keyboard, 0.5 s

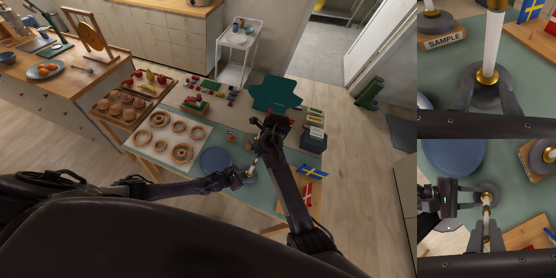R 219 606 332, 0 100 0, 78 0 62, 8. L 190 804 319, 76 53 38, 44 0 -90, 40. Base. Camera 844, 0 82 57, 100 0 0

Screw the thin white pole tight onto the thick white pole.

R> q17 z15
